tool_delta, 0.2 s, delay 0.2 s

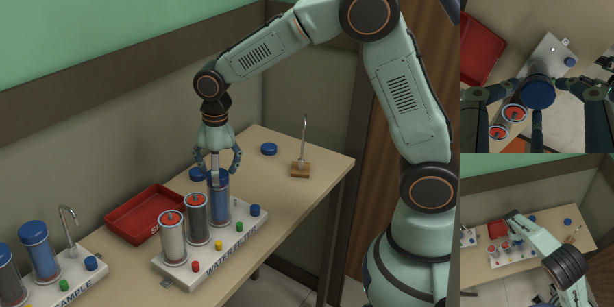R -46 619 871, -1 100 0, 86 1 -52, 65, tips 0 -40 146, 35 20 147, -35 20 147. Base. Camera 1619, -1 54 84, 100 2 0

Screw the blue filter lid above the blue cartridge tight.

R500500500500500501491t500505500i496497500m505498500 B500500500
